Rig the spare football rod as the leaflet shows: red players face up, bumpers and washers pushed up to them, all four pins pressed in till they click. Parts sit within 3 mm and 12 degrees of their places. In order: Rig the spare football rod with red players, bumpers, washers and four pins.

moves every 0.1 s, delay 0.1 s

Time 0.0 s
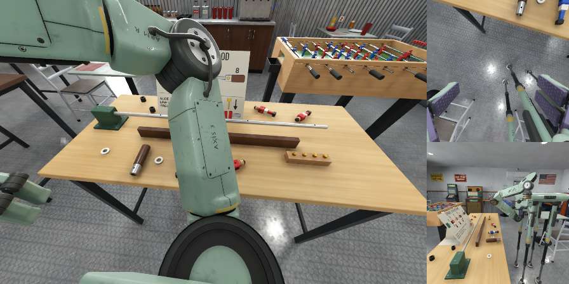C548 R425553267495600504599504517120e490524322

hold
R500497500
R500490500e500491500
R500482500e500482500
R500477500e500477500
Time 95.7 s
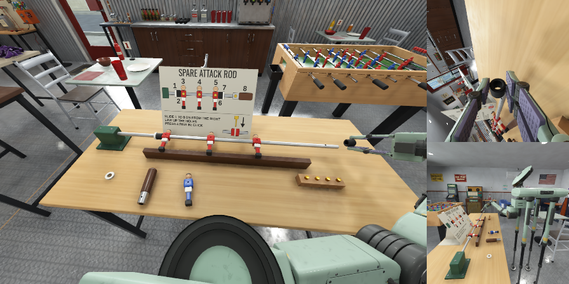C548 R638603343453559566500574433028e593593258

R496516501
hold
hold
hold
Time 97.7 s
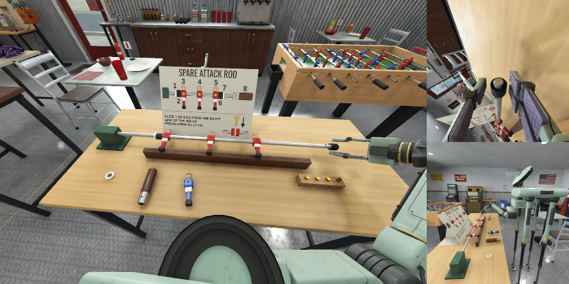C548 R625608345454560565493571430040e590607251

R504490490
R506481480500499499506
R500478478501497496500
R489479481502494491500
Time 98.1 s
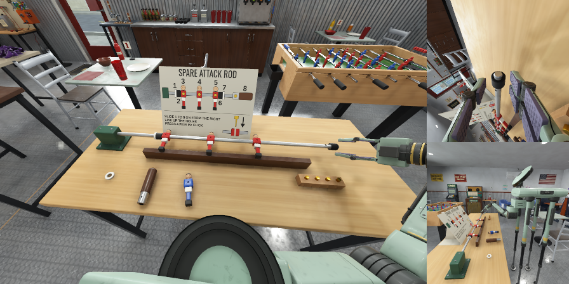C548 R627603340453560565494571430045e590604249

R472481486503490487500e499499478
R458481489503488485500e498500475
R449482492503487484500e498496473
R446484494503486485500e497496476
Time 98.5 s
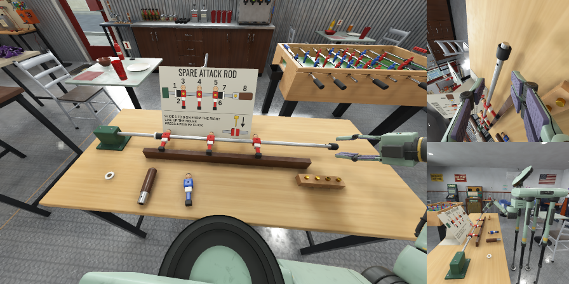C548 R614595334457567561518573434046e590603241

R445486495503486486500e498497485
R446487496503486486500e499499494
R446488497502486487500e500499498
R445487498502486487500
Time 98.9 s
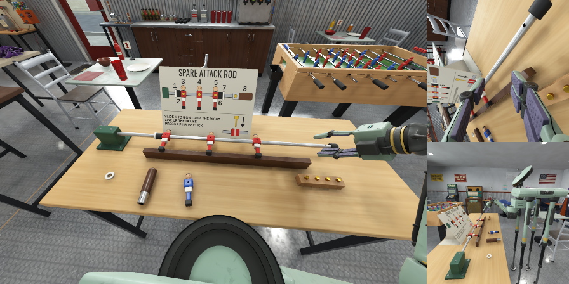C548 R591589332461573556546568443046e589603233

R445487498502486487500
R446488498502486487500
R444489499502485487500
R444489499501485488500
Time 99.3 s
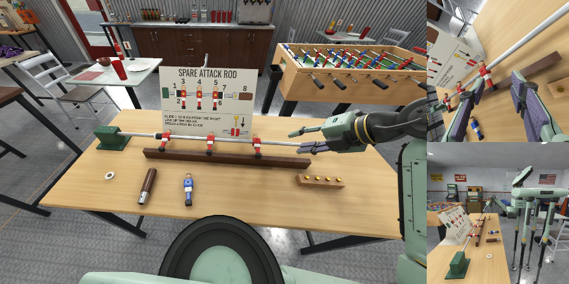C548 R568584331466579551568558455046e590599234

R444489500501484489500
R445489500501484489500
R445489500501484488500
R445489500501484488500
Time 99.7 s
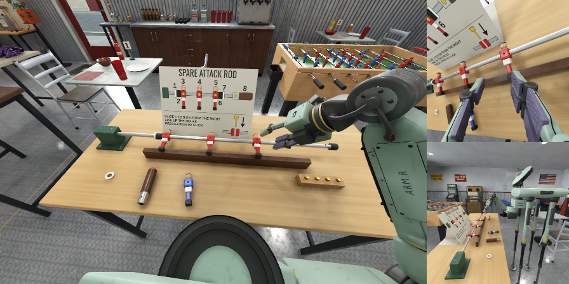C548 R545580331470584545585545473046e593590241

R444490500500483488500e503466540
R446491500500483489500
R453492500500483490500
R462493500500484490500
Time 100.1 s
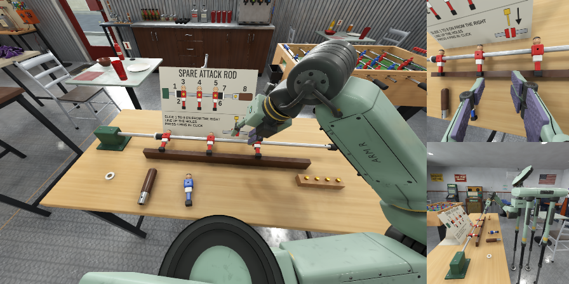C548 R523576331476589539596528495046e594576257

R478496500500490494500
hold
hold
hold
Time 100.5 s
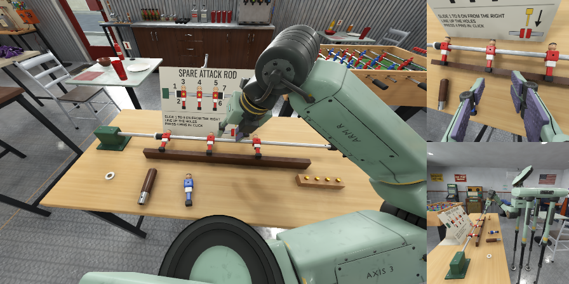C548 R515575330478591536598521507046e592567266

hold
hold
hold
R498500502499499500500
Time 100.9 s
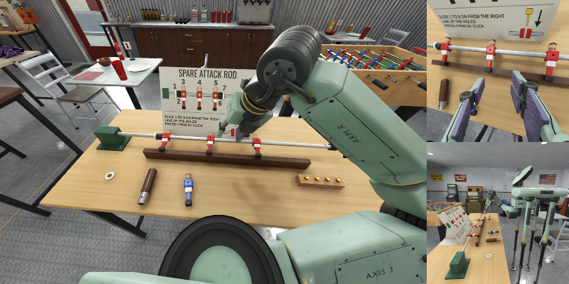C548 R515575331478591536597521507046e592567266

R495501504499497500500
R491502506499495499500
R487502508499494499500e495500521
R483502510498492499500
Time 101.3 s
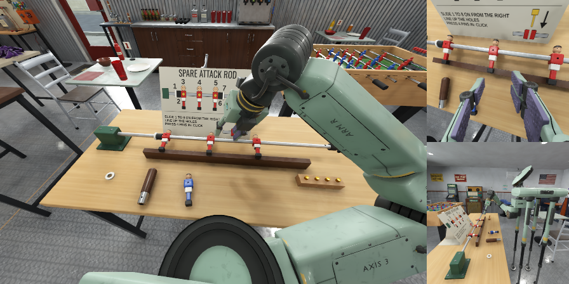C548 R512575332477591533597521511046e592567269

R478504512497490499500
R474505512497489499500e488496534
R470506513497487498500e485499540
R466507514497486498500e481498542
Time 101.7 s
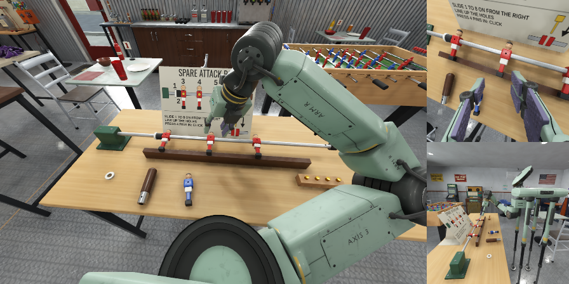C548 R503577337474593526595520524046e588565282

R461508514496484497500e476495545
R458509512497484497500e472495545
R454510510497483496500e468496546
R451512509497482496500e464496545
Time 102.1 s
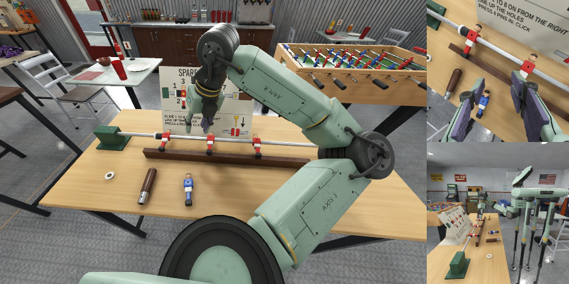C548 R486580343473595514588518545046e578564300

R448513506497481495500e458495545
R447514503497481495500e454496542
R445515499498481495500e452496538
R444516496499481495500e448494534
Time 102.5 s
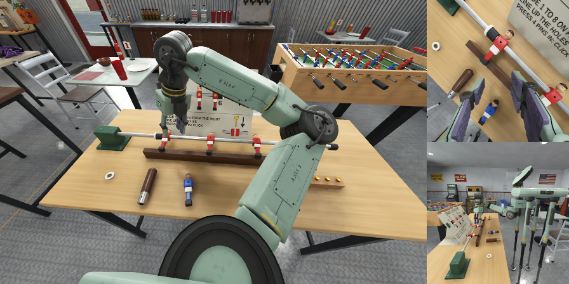C548 R464586345479598502573514566046e560561319

R445515493499481494500e446494530
R445515489499481494500e443496527
R447516487500482494500
R450516485501483495500
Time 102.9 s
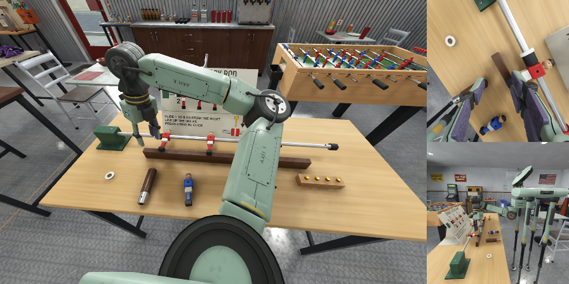C548 R441592341488599496554510584046e537559333

R453515482501484495500
R456514480501484495500
R461512481501485495500
R464511481502486496500
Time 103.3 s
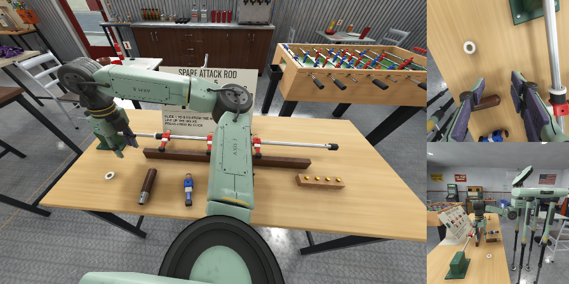C548 R422599334497600495533506594046e514558338

R468510481502488496500
R472509482502490497500e465495497
R476508484501491497500e470495496
R481506487501493498500
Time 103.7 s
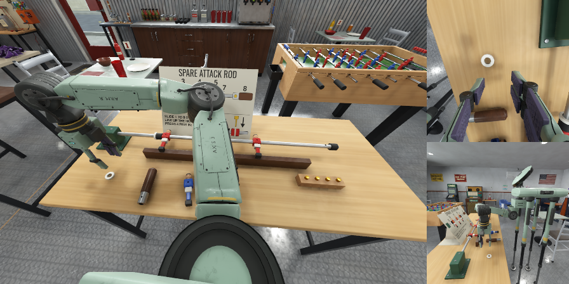C548 R409603326504600498517502599046e496556338

R486505489501494499500
R490503492501496499500
R494502495501497499500
R497501498
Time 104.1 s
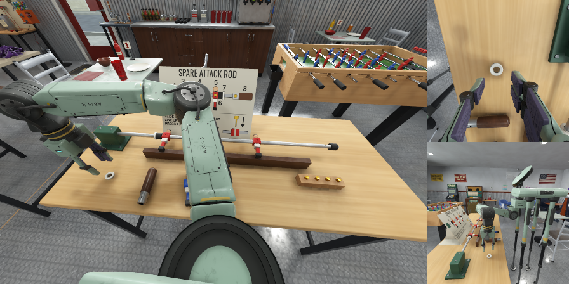C548 R403604322507600499509500600046e488555337

hold
hold
R500514500
R500528499499501501500
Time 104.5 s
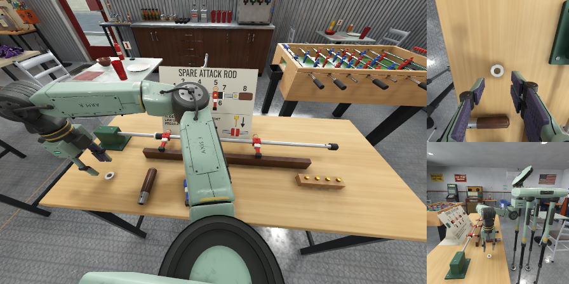C548 R403605322507600500508500600046e487555337

R500534499
R501530500
R501521499
R500510500
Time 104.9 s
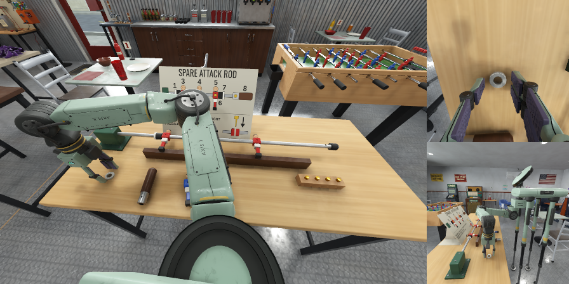C548 R403618322507600499509501600046e488561338

hold
hold
R500500500500500500480
hold
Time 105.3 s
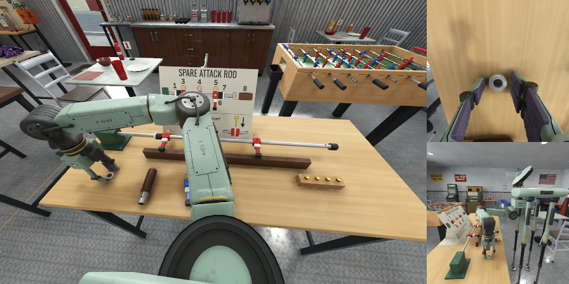C548 R403619322506600499509501600046e488562338

hold
hold
hold
hold
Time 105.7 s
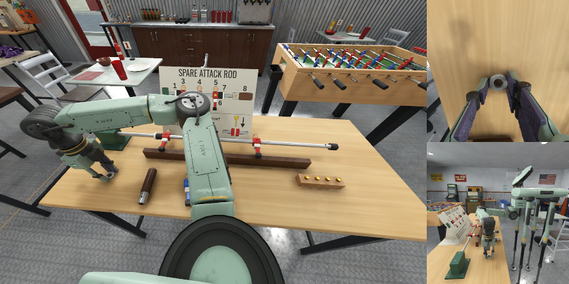C548 R403619322506600499509501600031e488563338

hold
R500500500500500500493
hold
R500500500500500500504
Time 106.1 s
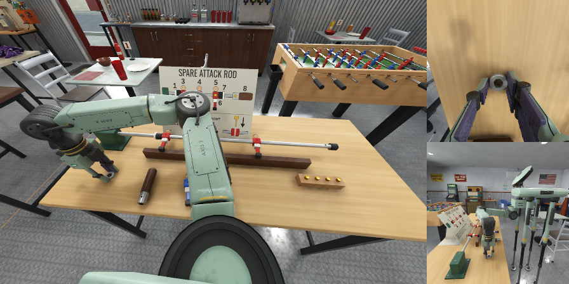C548 R403619322506600499509501600031e488562338

hold
hold
hold
hold
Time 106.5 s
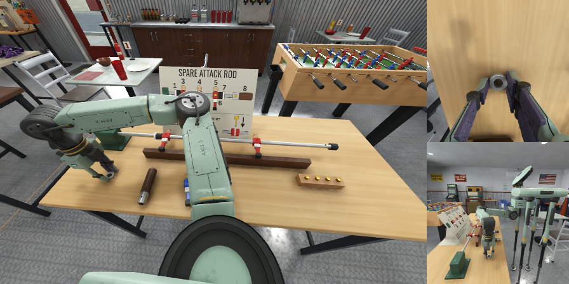C548 R403619322506600499509501600031e488562338

hold
hold
R501488500500500501500
R505476501500500503500
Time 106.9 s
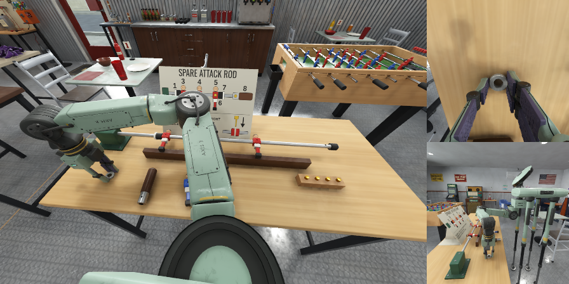C548 R403619321506600499509501600031e488562338

R517468503501500506500
R529468506501500509500
R538469508501500510500
R543471509500500511500
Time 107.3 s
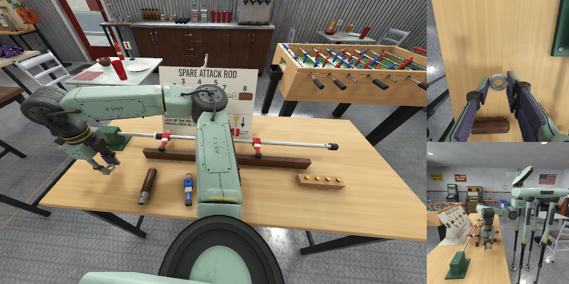C548 R411606323496600500509500600031e499558339

R545474509500500511500
R545476509500500511500
R545476509501500511500e561515487
R546477509501500511500
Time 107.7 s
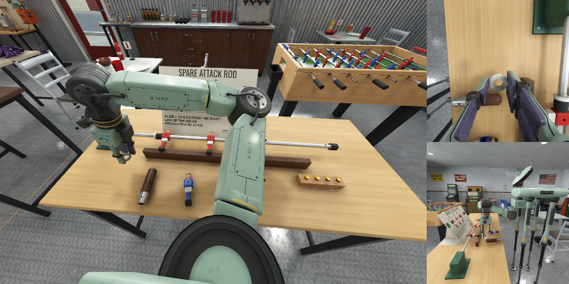C548 R430595327479598502509500600031e526559336

R547478510501500510500
R547478510500499510500
R548478510500499511500
R547480510500500511500
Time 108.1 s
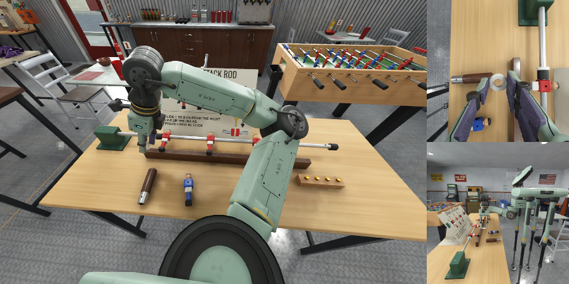C548 R449586331464593503508500600031e550567328

R548480510501500511500
R549480510501500511500e533533471
R548480510501500512500e528533471
R548481510500500512500
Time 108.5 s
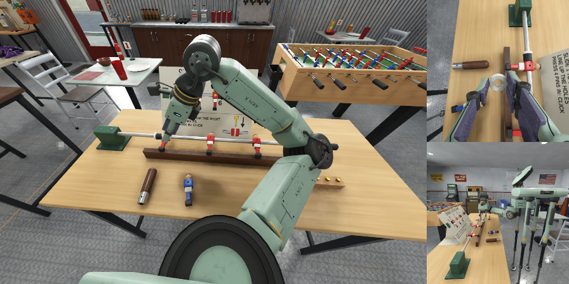C548 R469577335449586505509500600031e567579315

R543482509500500512500
R535486507501500511500
R520493505501500507500
hold
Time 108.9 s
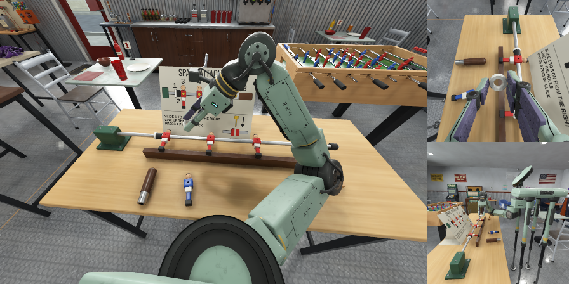C548 R486570338435576506509500600031e576591304

R500500501
hold
hold
B500497500
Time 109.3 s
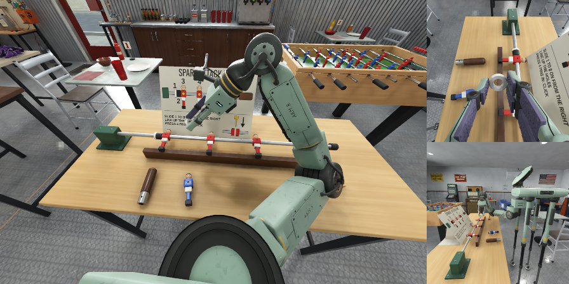C548 R487570338435575506509500600031e576593303

B500492500
B499486500
B499480500
B499474500
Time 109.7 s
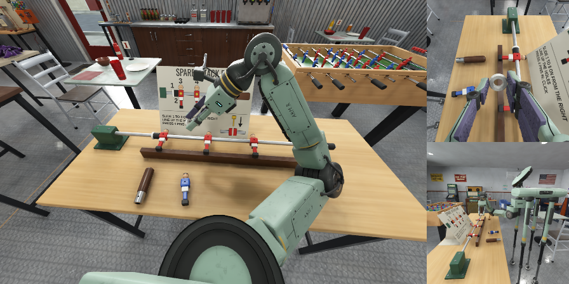C548 R487570338435576506509500600031e575593303

B499469500
B499466500
B498463500
B498460500
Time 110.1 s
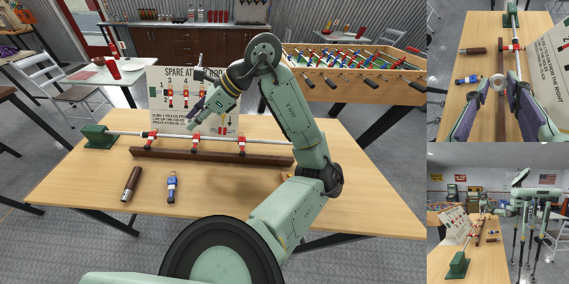C548 R487570338435575506509500600031e574593303

B498457500
B498456500
B498456500
B498456500
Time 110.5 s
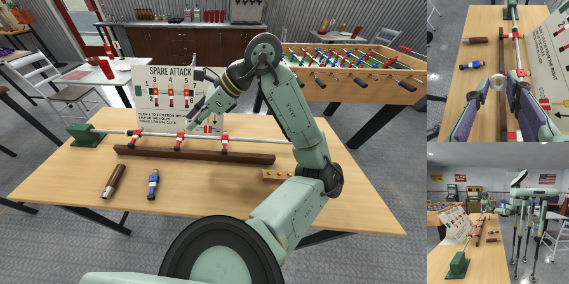C548 R487570338435575506509500600031e574593303

B498458500
B499460500
B499464500
R499500500 B499467500
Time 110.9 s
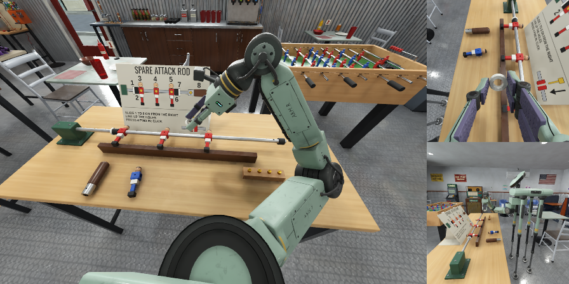C548 R487570338435575506509500600031e574593303

B498472500
B499477500
B499482500
B500488500
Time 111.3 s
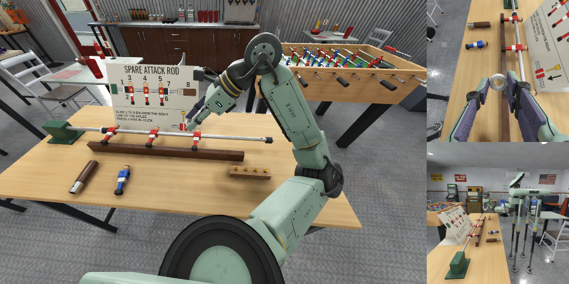C548 R486570338435575506509500600031e575593303

B500494500
hold
hold
hold
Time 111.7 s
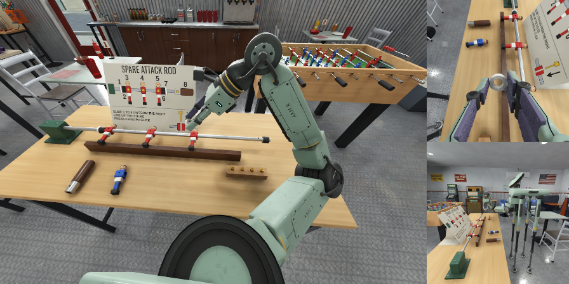C548 R487570338435575506509500600031e577593303

hold
hold
R500501500500499500500
R501503500500497501500e502503497
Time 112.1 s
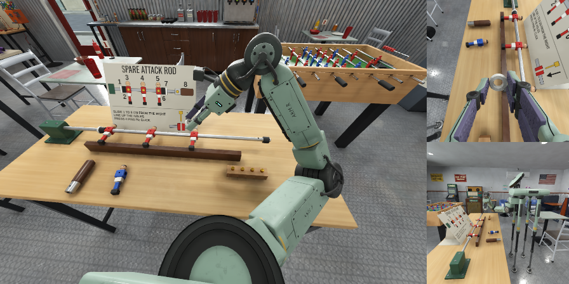C548 R487570338435575506509500600031e576593303

R503506501500495503500e504505493
R505509501500493504500e506508489
R506512501500490505500e506509488
R509513502500488506500e508507485
